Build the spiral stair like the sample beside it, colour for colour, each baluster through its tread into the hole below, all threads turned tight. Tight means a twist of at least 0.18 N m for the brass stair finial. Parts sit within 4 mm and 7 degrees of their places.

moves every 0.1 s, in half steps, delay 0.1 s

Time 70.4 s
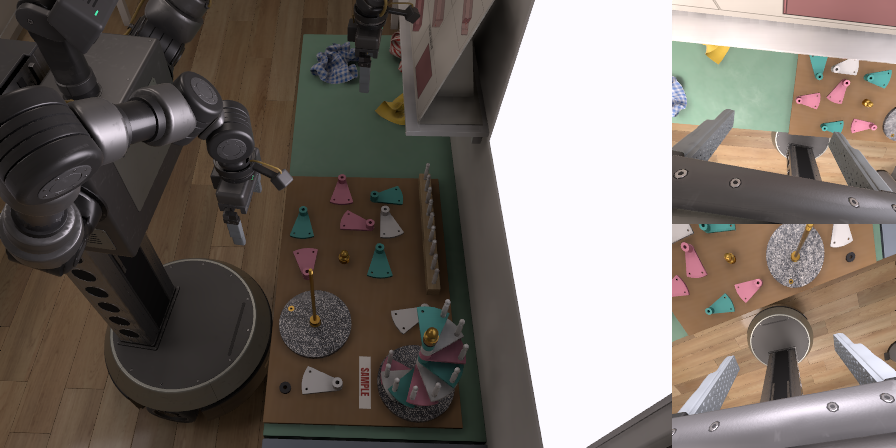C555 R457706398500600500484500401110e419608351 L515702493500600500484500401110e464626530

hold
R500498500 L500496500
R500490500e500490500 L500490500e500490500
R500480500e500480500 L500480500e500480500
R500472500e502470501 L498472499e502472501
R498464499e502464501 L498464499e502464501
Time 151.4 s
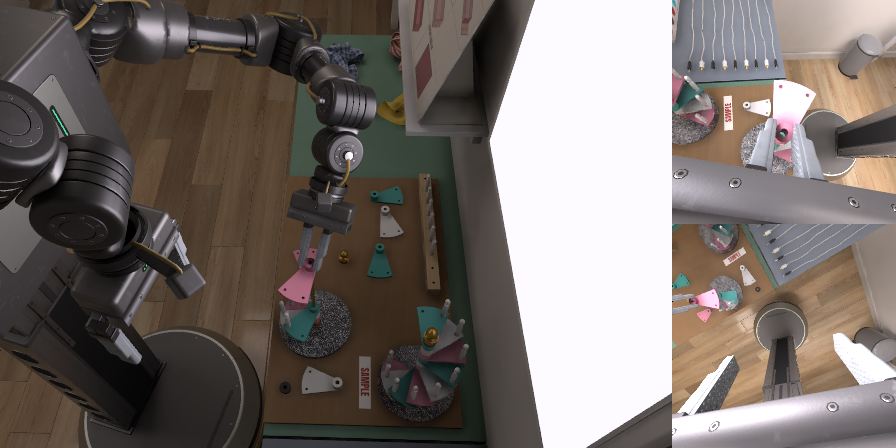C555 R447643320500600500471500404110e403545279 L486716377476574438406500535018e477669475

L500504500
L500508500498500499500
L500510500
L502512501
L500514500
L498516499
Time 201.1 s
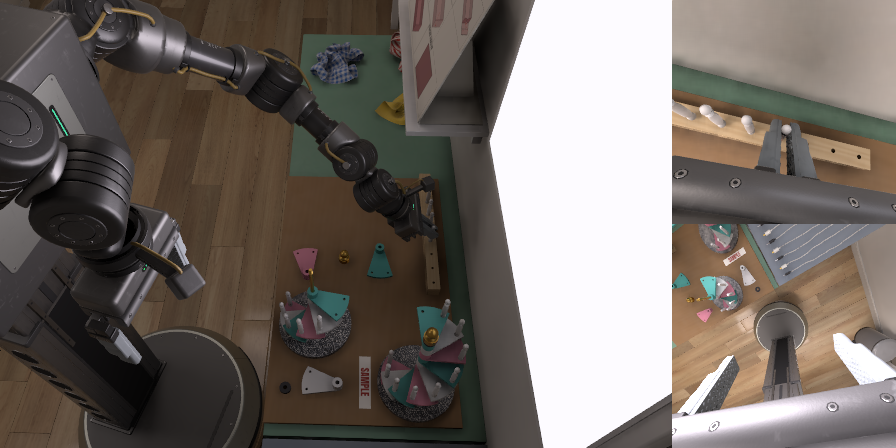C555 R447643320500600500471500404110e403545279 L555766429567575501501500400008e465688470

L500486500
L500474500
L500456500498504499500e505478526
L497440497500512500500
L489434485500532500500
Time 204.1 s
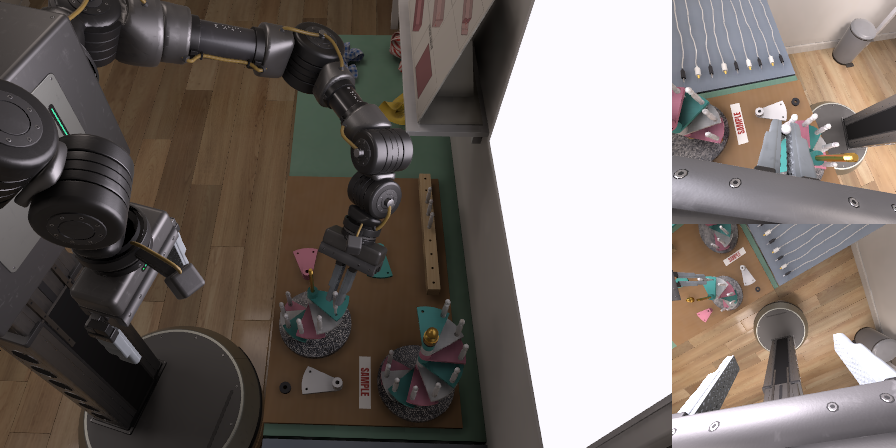C555 R447643320500600500471500404110e403545279 L497730366467574442413500549008e487664457

L500506500
L499508502
L500510500
L500510500
L500512500
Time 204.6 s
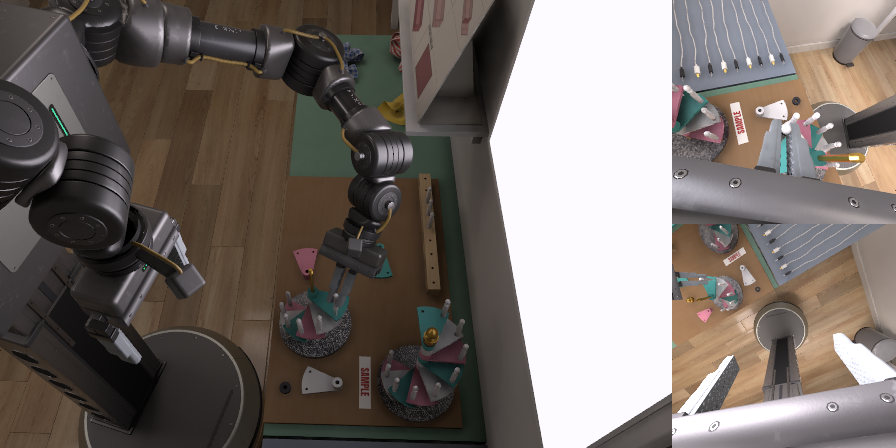C555 R447643320500600500471500404110e403545279 L497732366467574442413500549008e487665456

L500512500
L500510500
L500508500
L500510500
L500510500
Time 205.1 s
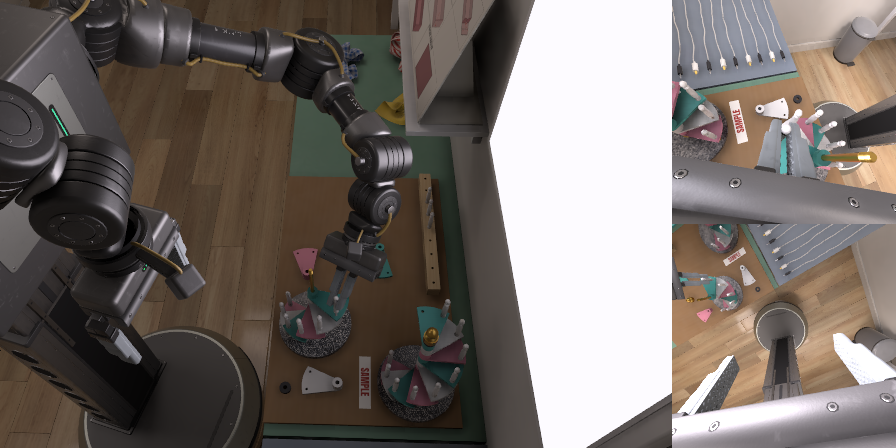C555 R447643320500600500471500404110e403545279 L497735366467574442413500549008e486666456

L501510498
L499510497
L500510500
L502510501
L502508501
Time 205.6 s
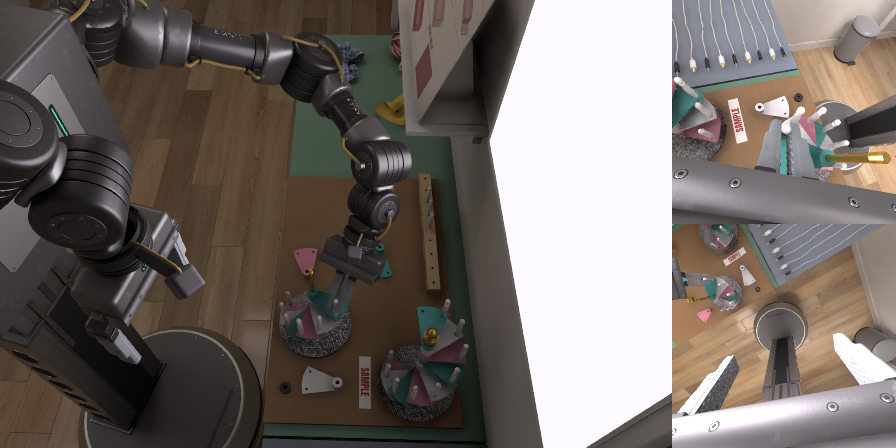C555 R447643320500600500471500404110e403545279 L497738366467574442413500549008e486667455

L500504500
hold
hold
hold
L500500500500500500516
hold
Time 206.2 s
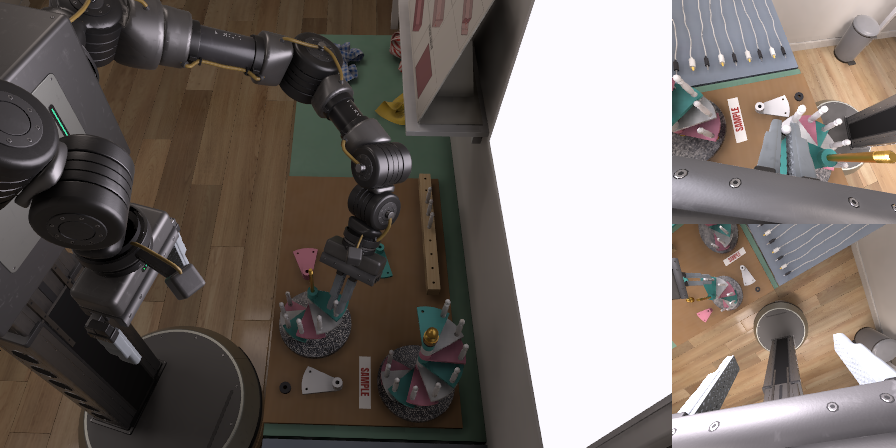C555 R447643320500600500471500404110e403545279 L497739366467574442413500549008e486667455

hold
hold
L501496503
L505488509
L510476519500498500500
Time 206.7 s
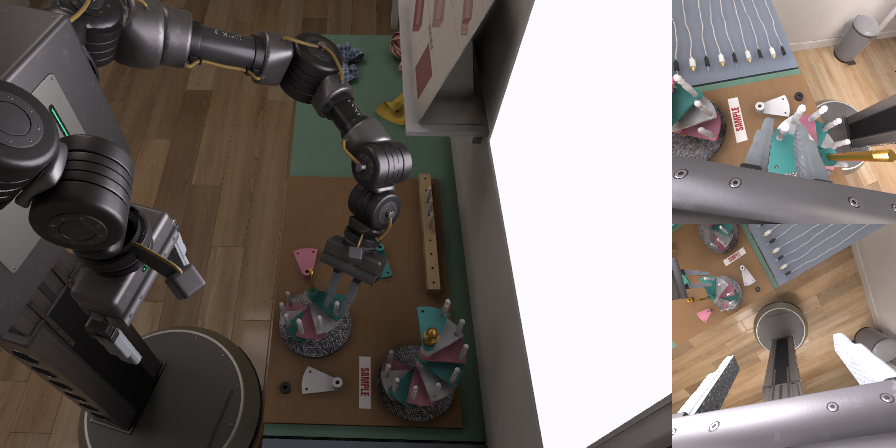C555 R447643320500600500471500404110e403545279 L498737367467574442413500549024e486667455

L515466528500494500500
L516468535500484500500
L513484542500470500500
L507506552500458500512
L501532561500450500500
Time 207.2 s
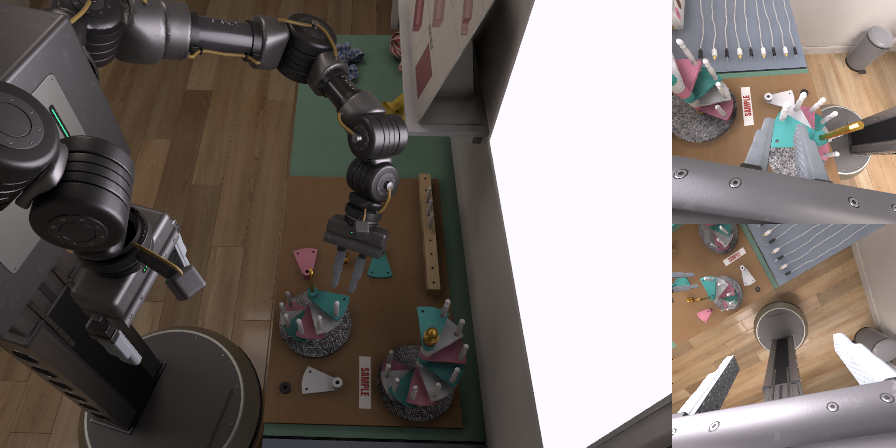C555 R447643320500600500471500404110e403545278 L501733377481575436404500529024e481666471

L494548567498444499500
L489554569498442499500
L484556567500442500500e423522577
L477558562500440500500e424520564
L469558554498440499500e425524552
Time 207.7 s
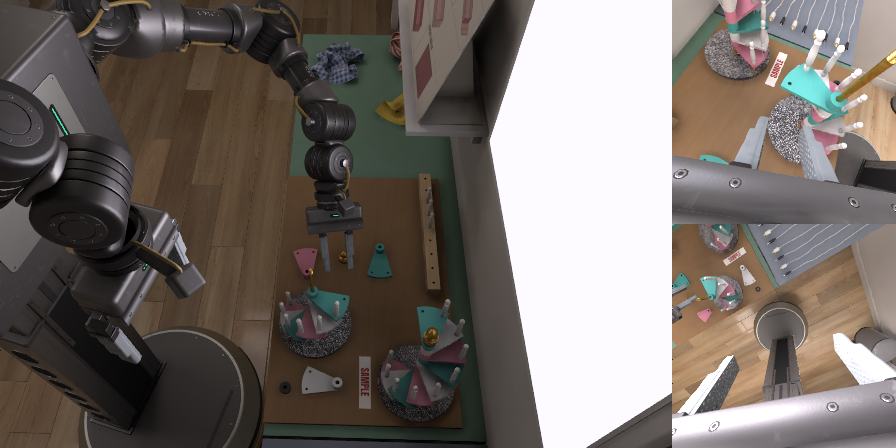C555 R447643320500600500471500404110e403545278 L498747395516575435403500476036e460673492

L458558550498440499500e423532540
L448560544500440500500
L442558537500440500500
L447558528500446500500
L461558521501452498500
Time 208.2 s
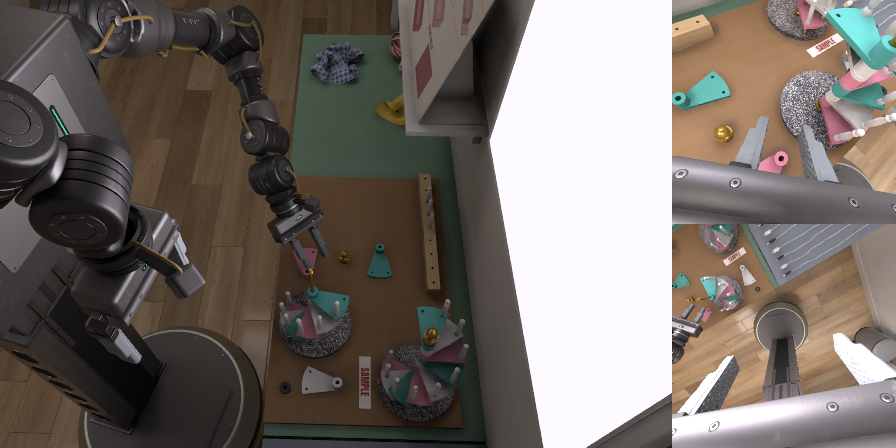C555 R447643320500600500471500404110e403545279 L485762406547574453430499429036e440685498

L478548511501464498500
L490536503500480500500
L498522499500490500500
hold
L498502499
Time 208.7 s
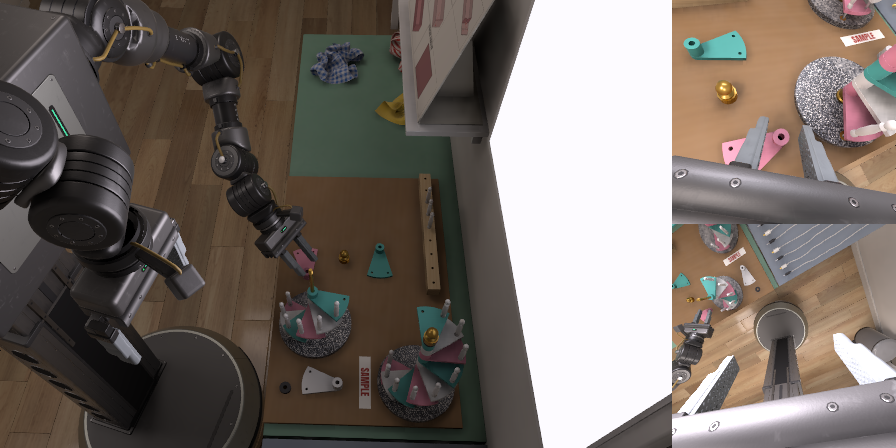C555 R447643320500600500471500404110e403545279 L482771408556574463445499417036e432693494

L498500499
hold
L501506498
L501516498
L501526498
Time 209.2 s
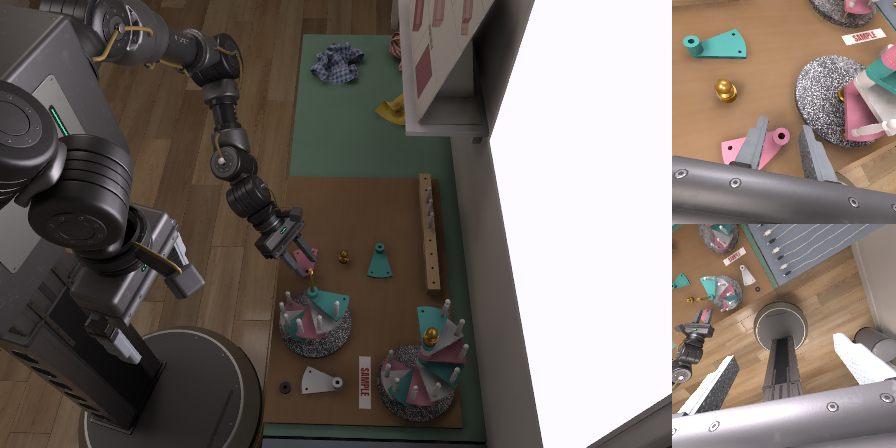C555 R447643320500600500471500404110e403545279 L482772408556574463445500417036e432694493

L500530500
L498524499
L498514499
L500506500500500500464
L500502500
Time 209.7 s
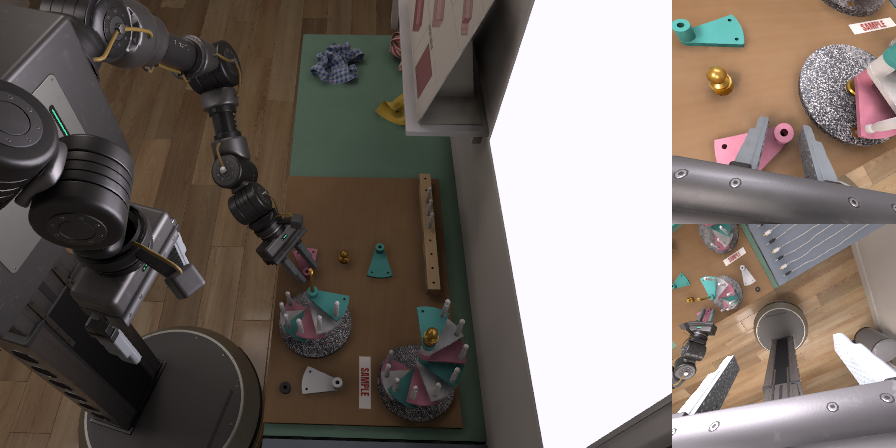C555 R447643320500600500471500404110e403545279 L482778408556574463445500417036e431697491

hold
hold
hold
hold
L500494500
L500484500
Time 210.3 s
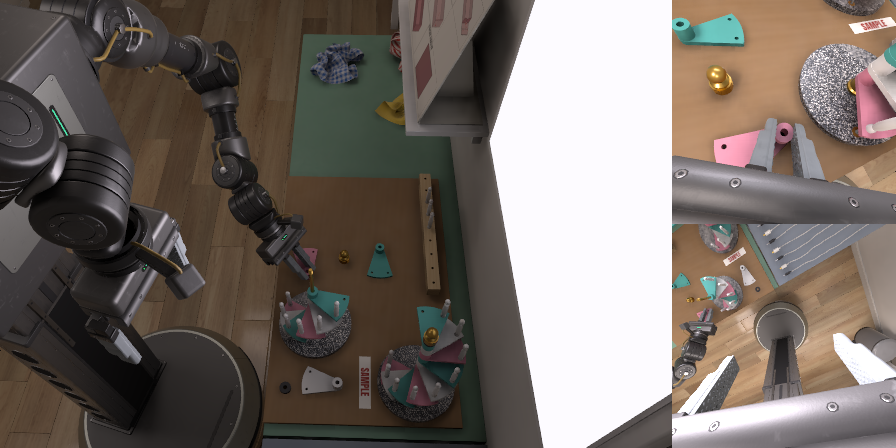C555 R447643320500600500471500404110e403545279 L482778408556574463445500417018e431696491

L501466498500508500500
L500446496500524500500
L502428490500538500500e551434540
L503414482500550500500
L503406471500556500500
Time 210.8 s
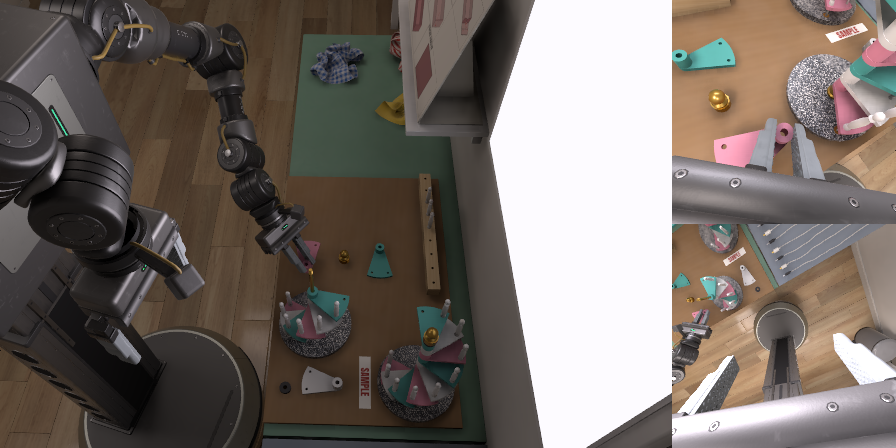C555 R447643320500600500471500404110e403545279 L482764406547574452429500430018e440684499

L502406464499558502500
L502404458499558502500
L503406456501558503500
L505410455502556501500
L506408453500558500500
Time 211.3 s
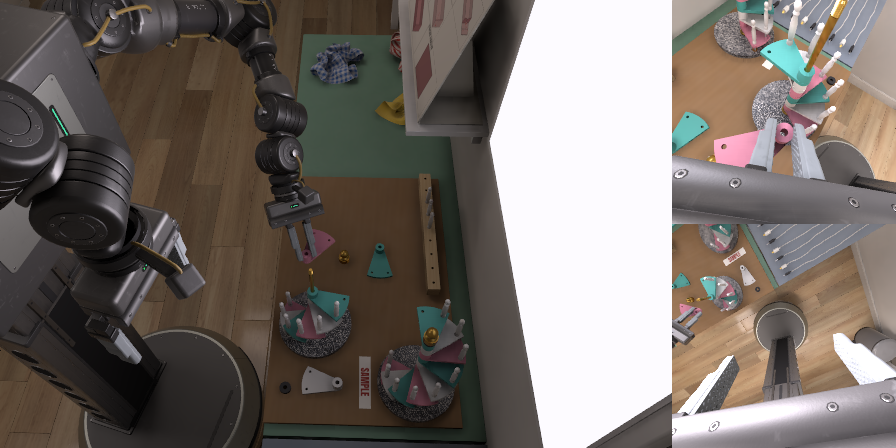C555 R447643320500600500471500404110e403545279 L483739396517574435403500475018e457669499

L505412450499558502500
L507414445501558503500
L508422443502554501500e582466425
L506436448500546500500e571466427
L504456458500540500500
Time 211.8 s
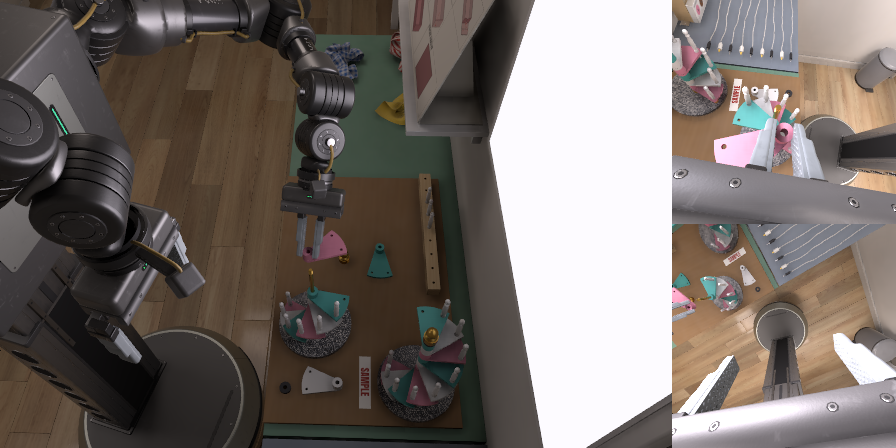C555 R447643320500600500471500404110e403545279 L485717382483574435403500526018e477660482

L503486471500536500500
L502506486500526500500
L500516494500516500500
L498518499
L500510500500502500500
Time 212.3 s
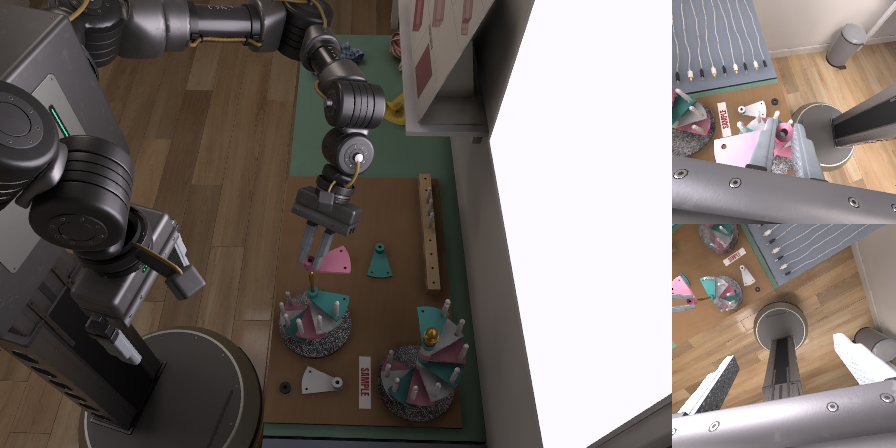C555 R447643320500600500471500404110e403545279 L485715377467574442413500549018e483659473

L500502500
hold
hold
L500504500
L500508500
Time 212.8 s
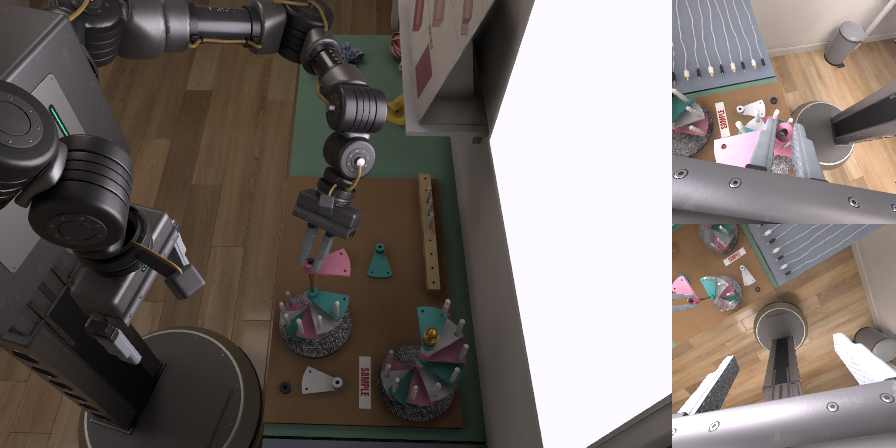C555 R447643320500600500471500404110e403545279 L485716377467574442413500550018e483659473

L498510499
L498510499
L500512500
L500520500
L500528500
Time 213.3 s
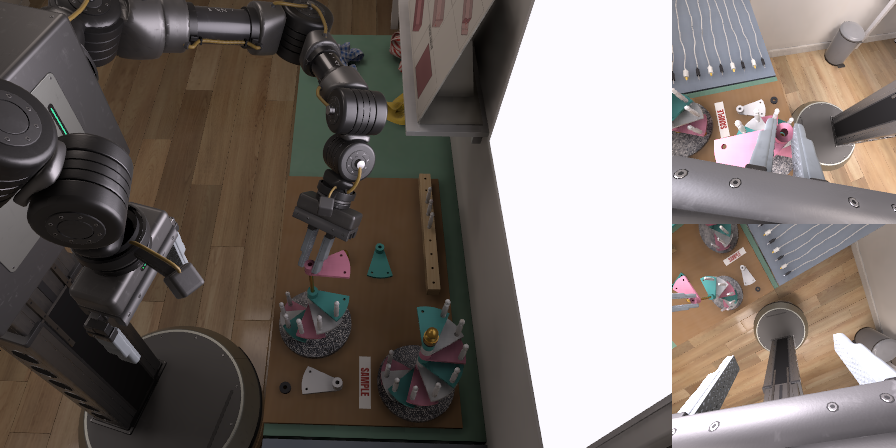C555 R447643320500600500471500404110e403545279 L485719377467574442413500550018e482661472

L501530498
L500538500
L498548499
L498556499
L500556500
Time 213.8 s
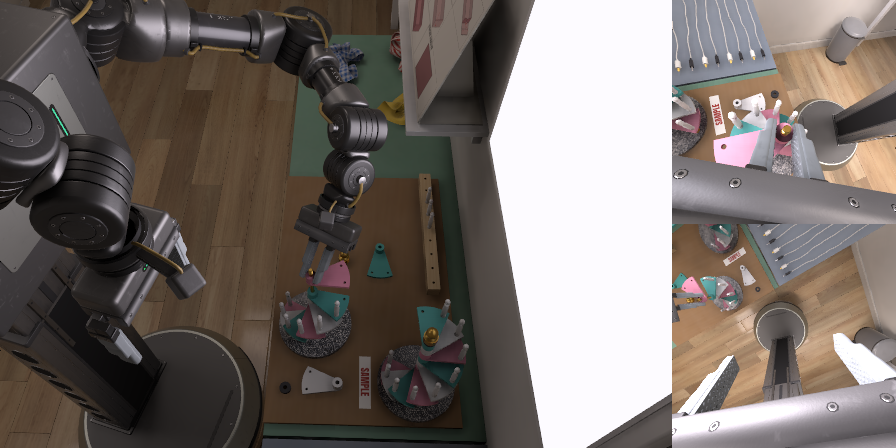C555 R447643320500600500471500404110e403545279 L485731377467574442413500550018e481666471

L501544498
L501526498
L498512499
L498506499
hold
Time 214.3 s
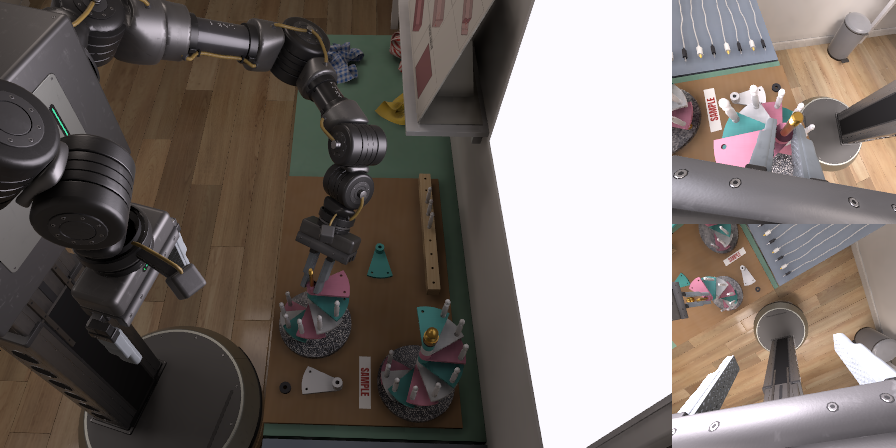C555 R447643320500600500471500404110e403545279 L485738377467574442413500550018e480669469

L500502500
hold
hold
L500498500500500500514
hold
hold
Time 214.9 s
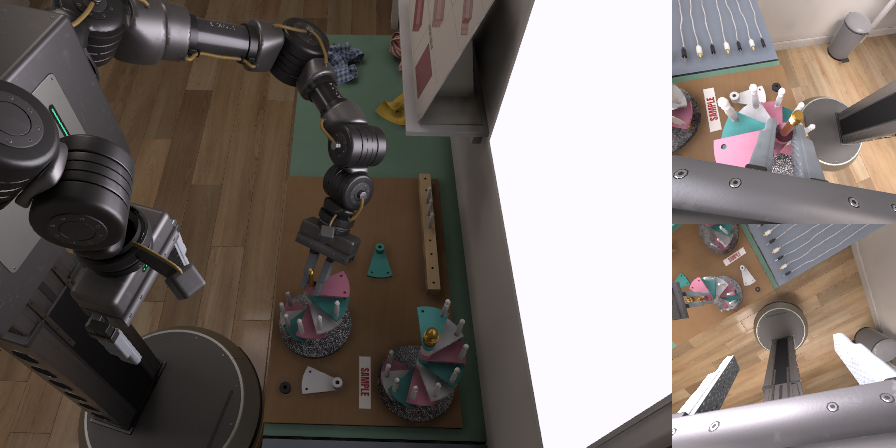C555 R447643320500600500471500404110e403545279 L485738377467574442413500550021e480670469

hold
hold
L504492506
L509482515500498500500
L517470526499488502500
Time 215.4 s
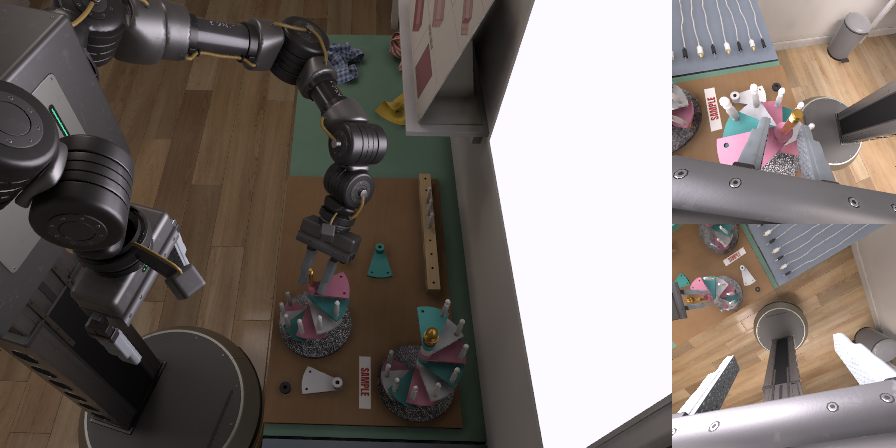C555 R447643320500600500471500404110e403545279 L486736378467574442413500549032e480668471

L525468538497474501500
L540484551497460501500
L552504558495450502492
L562520564493442501500
L569532569494438500500
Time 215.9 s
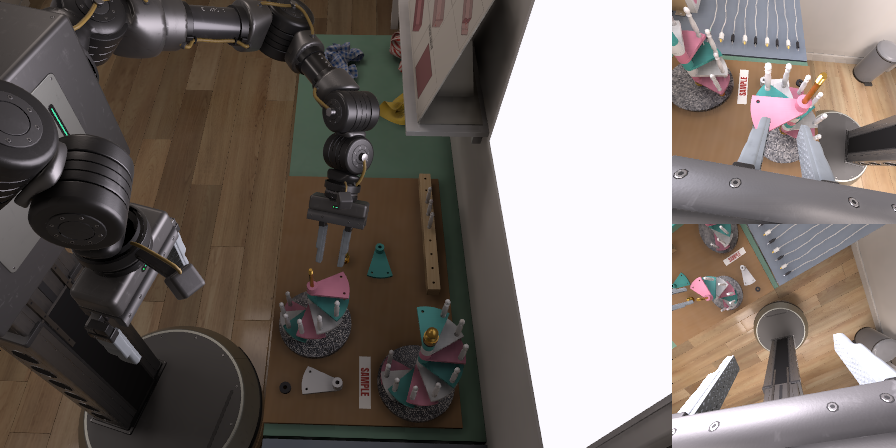C555 R447643320500600500471500404110e403545278 L498734392491572431401499512025e469667488

L571536570496438500500e448504554
L572534568496438498500
L571536570494438498500
L568536571494438498500
L570536572495436496500
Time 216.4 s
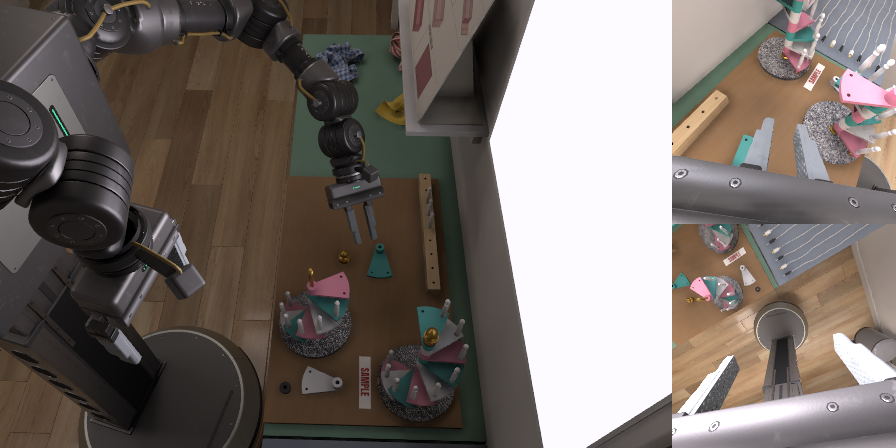C555 R447643320500600500471500404110e403545279 L517743411531568434410499456024e456670498

L572536572496436494500
L572538572496436494500
L570536572498438495500
L568536571498438495500e491536479
L567536568498438495500
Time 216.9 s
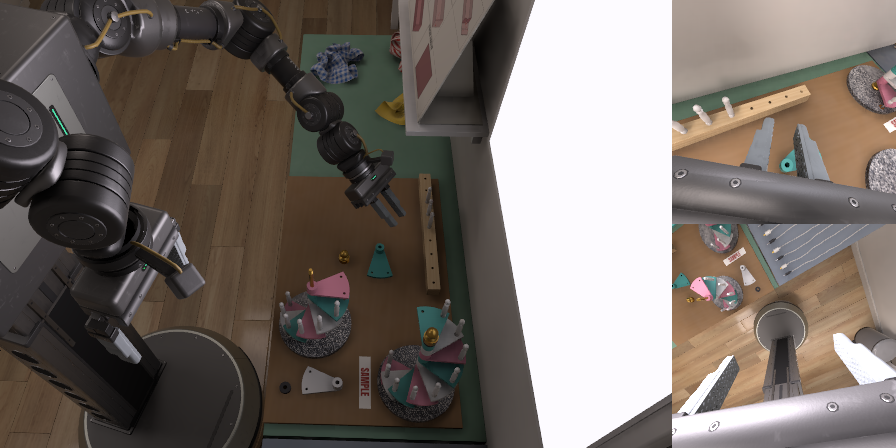C555 R447643320500600500471500404110e403545279 L536753431566564461449500414024e450678497

L563536552498444495500
L554534531500454496500
L538528513501468498500
L523520501501482498500
L510510496
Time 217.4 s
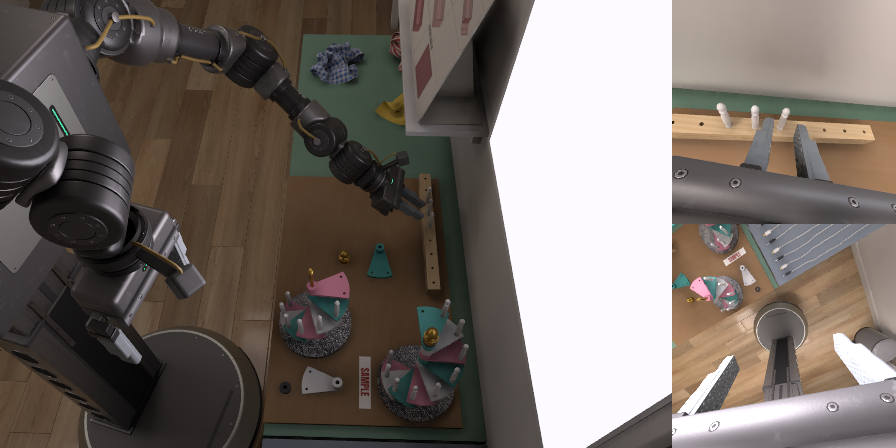C555 R447643320500600500471500404110e403545279 L549760439577562487483500401024e452688486

L502504496500498500500
hold
hold
L506504496
L513510494
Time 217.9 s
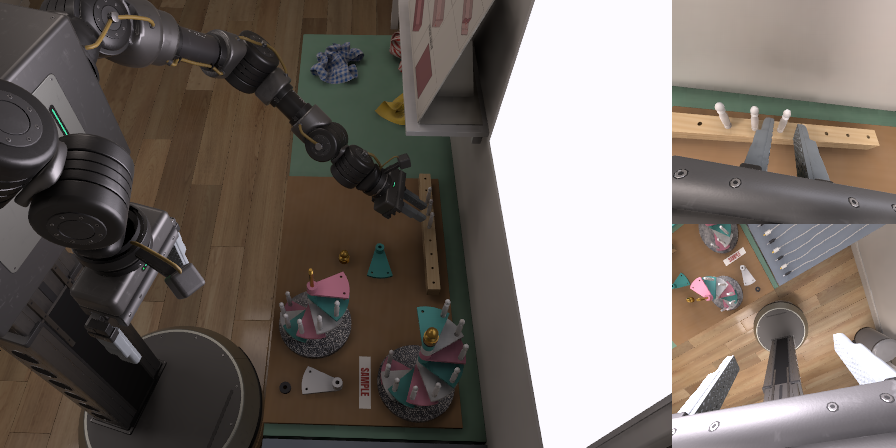C555 R447643320500600500471500404110e403545279 L550761439578562487484500401024e452689485

L521516496
L526518495
L521516496
L512510498
L506506500
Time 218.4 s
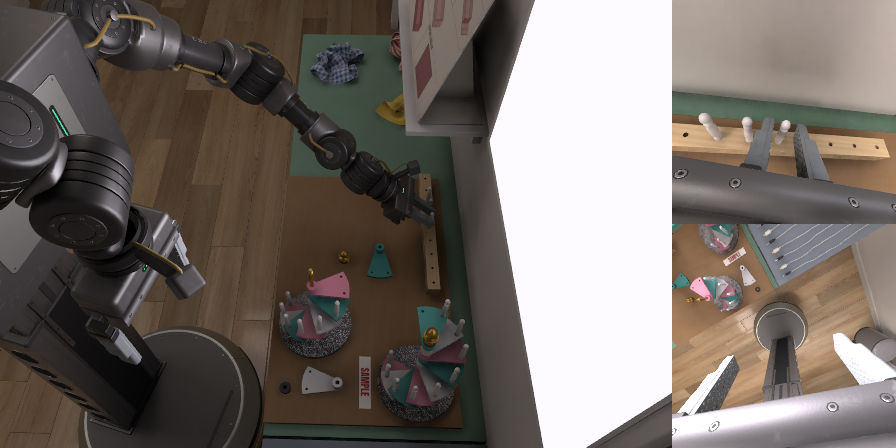C555 R447643320500600500471500404110e403545279 L555765438578562487484500401024e455691479

L503504499
hold
hold
L502500501500500500476
hold
L500498500
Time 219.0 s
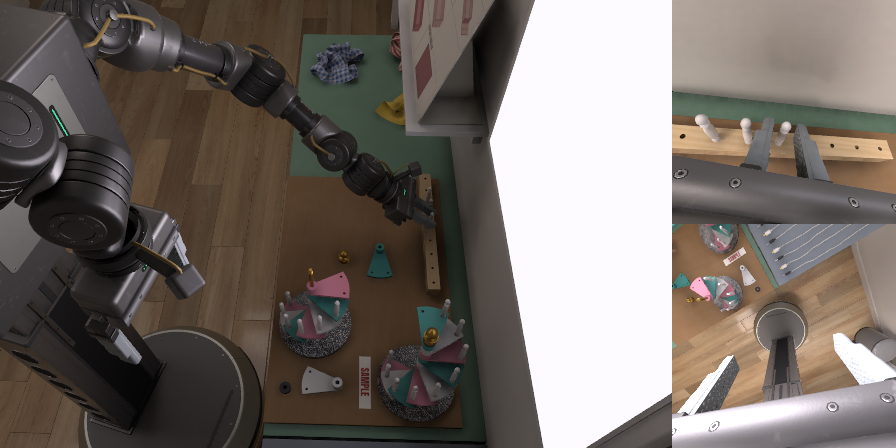C555 R447643320500600500471500404110e403545279 L556766438578562487484500401024e456692478

hold
hold
hold
L500498500
L500490500
L498476499
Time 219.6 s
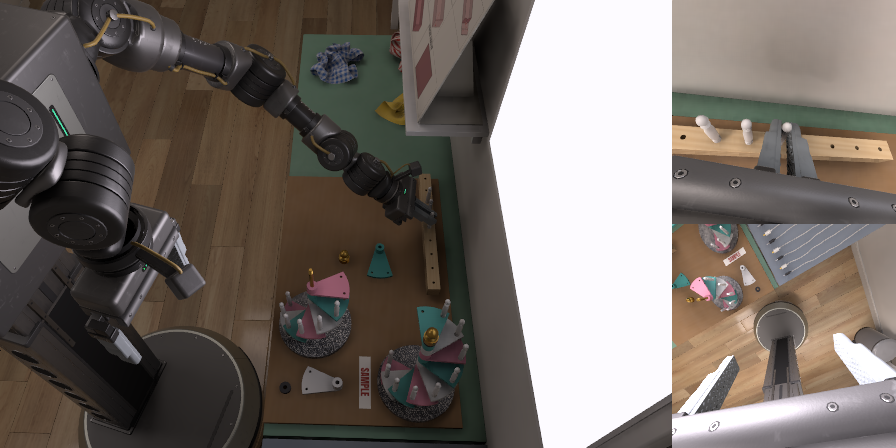C555 R447643320500600500471500404110e403545279 L556765438578562487484500401008e455691479

L498458499500502500500
L498446495500506500500
L488446482500514500500e502466538
L472452467500524500500e499464539
L456456448500532500500
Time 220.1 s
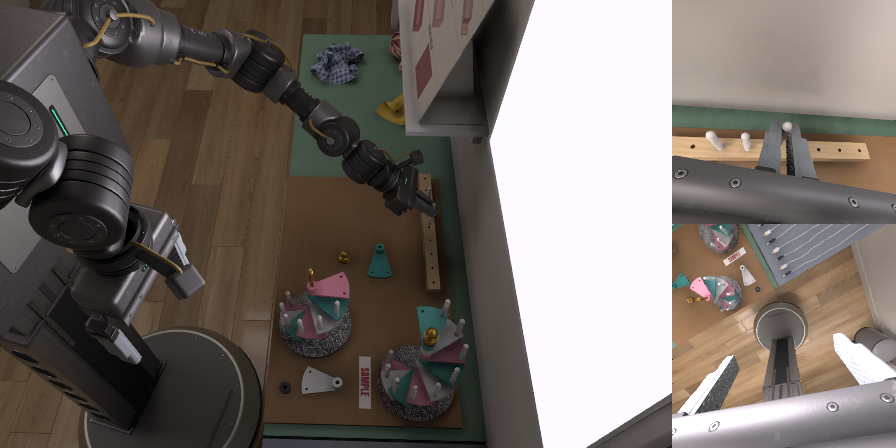C555 R447643320500600500471500404110e403545279 L554754435576562482477500403008e455684488

L445458432500536500500
L438458423498538499500
L437456422498540499500
L437456422500538500500
L437456422500540500500
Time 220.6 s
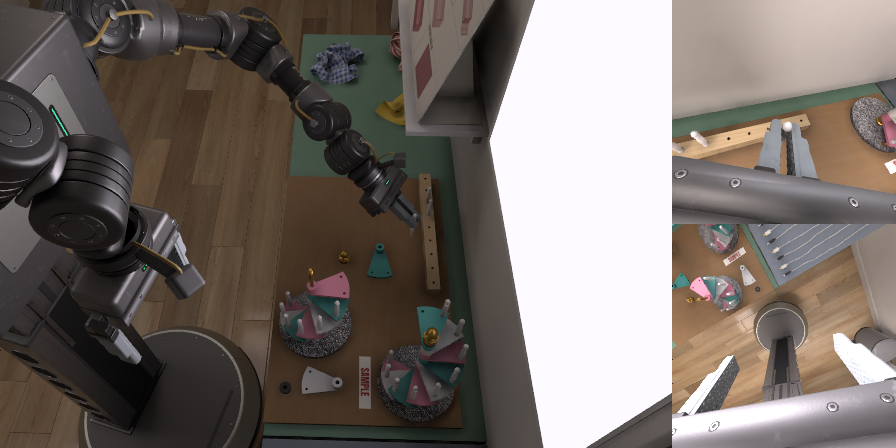C555 R447643320500600500471500404110e403545279 L538742417566561457446500416008e454678494

L437456422499540502500e515476506
L436456424499538502500e519478501
L437456422500540500500e521484496
L437458422500540500500e523488490
L435456422499540502500
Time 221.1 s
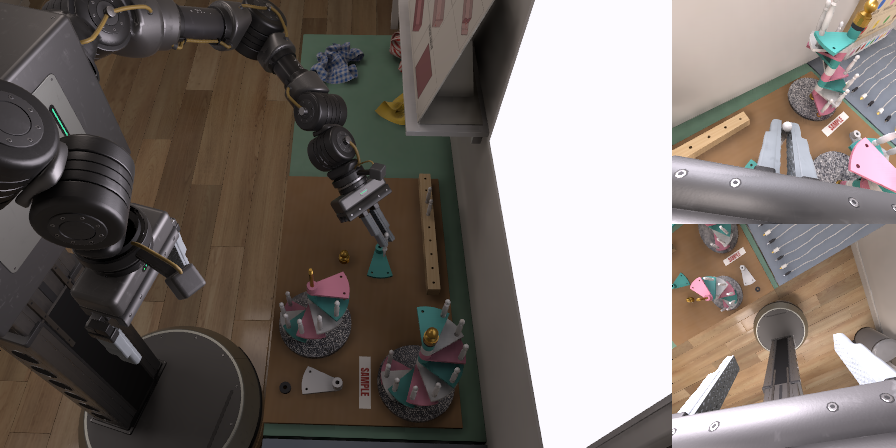C555 R447643320500600500471500404110e403545279 L521730396546562437419500441008e459673494

L436456424499538502500
L440460430500536500500
L448468438500532500500
L461486454499528502500
L474506468499526502500
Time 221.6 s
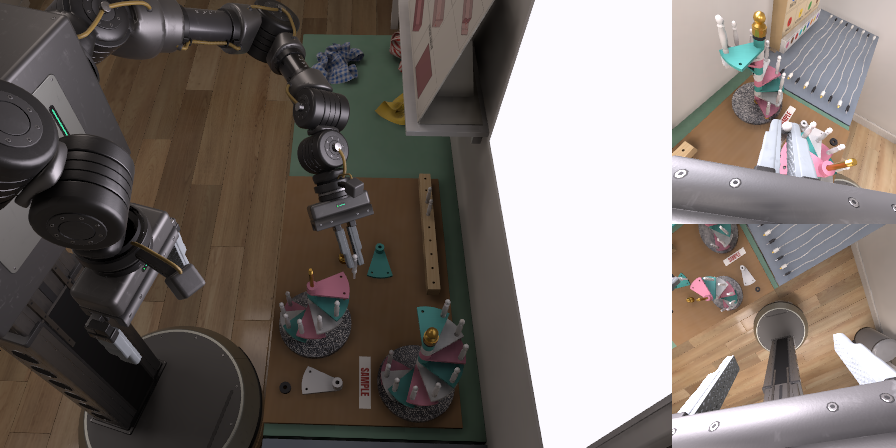C555 R447643320500600500471500404110e403545279 L505720377523562425405500470008e466672487

L487518484500518500500
L495522496500508500500
L497516501
hold
hold
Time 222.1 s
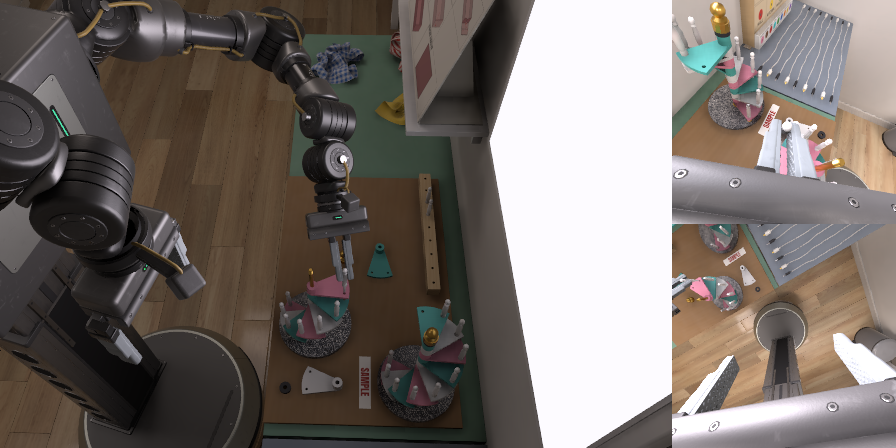C555 R447643320500600500471500404110e403545279 L502724374515562423402499481008e467674485

hold
hold
L503502499
L502506501501502498500
L500510500
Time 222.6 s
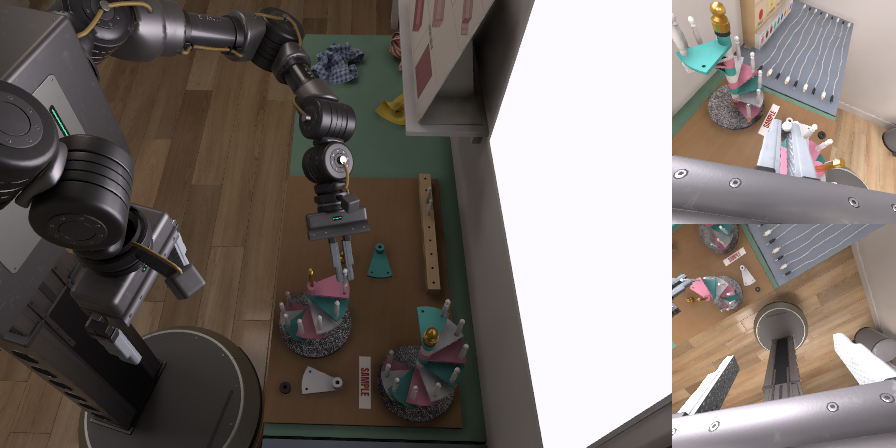C555 R447643320500600500471500404110e403545279 L502724374515562423402500481008e467674485

L498510499
L498510499
L500510500
L500512500
L501512498
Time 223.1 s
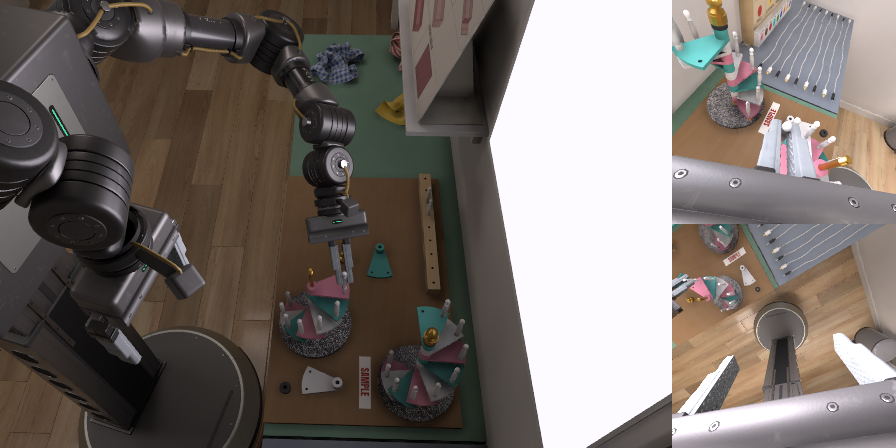C555 R447643320500600500471500404110e403545279 L502727374514562423402500482008e466676484

L501512498
L503510499
L502510501
L502510501
L501512498
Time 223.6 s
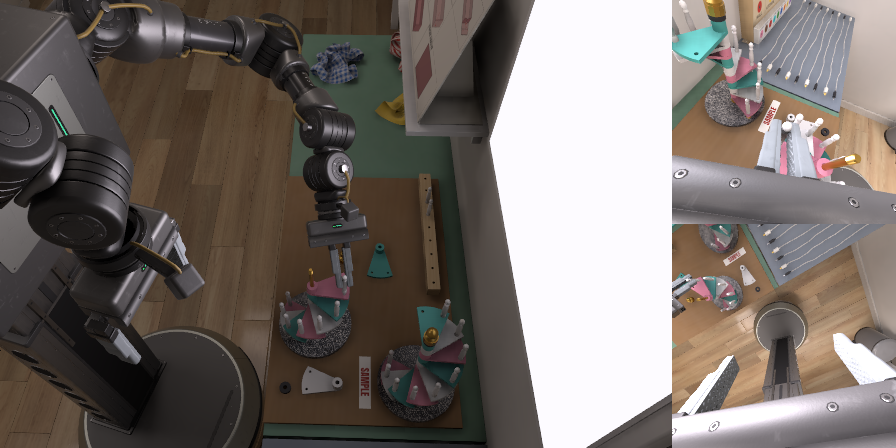C555 R447643320500600500471500404110e403545279 L502730374514562423402500482008e466677483

L501512498
L502510501
L501506503
L501504503
hold
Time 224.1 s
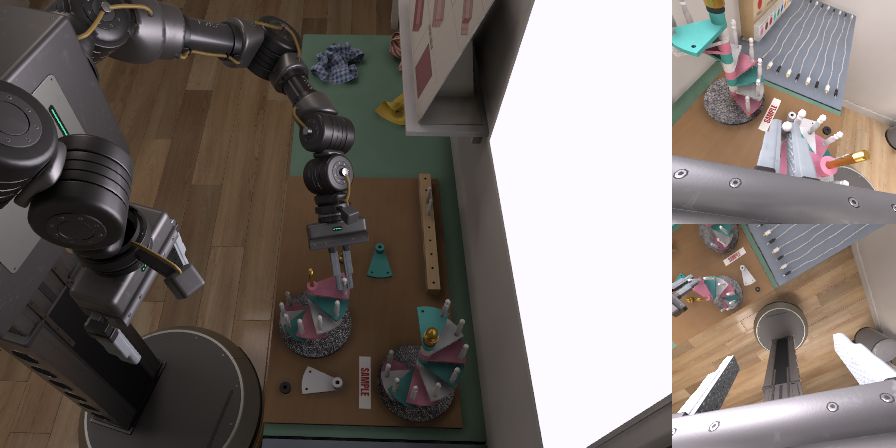C555 R447643320500600500471500404110e403545279 L502733374514562423402500482008e465678483

hold
hold
L501500498500500500516
hold
hold
hold
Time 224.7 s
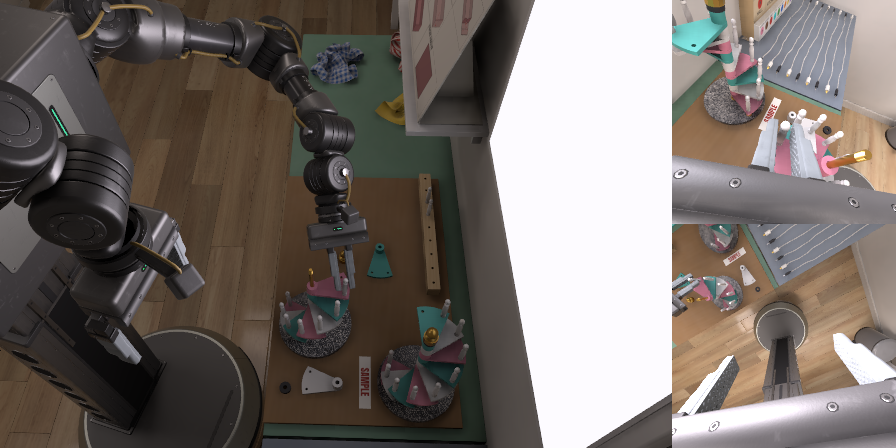C555 R447643320500600500471500404110e403545279 L502733374514562423402500482024e465678483

hold
hold
L498496506
L497488514
L496478526503498499500
L493468538506496500500
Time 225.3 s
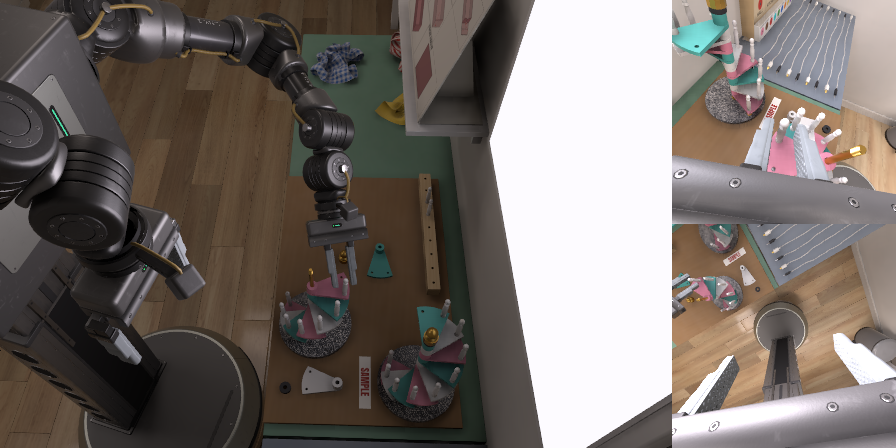C555 R447643320500600500471500404110e403545279 L502730377515563423402500481024e464676486

L494460532512496503500
L499458513519494506500
L510458480525490508512e559464455
L518460445531488508500
L526470420533482509500
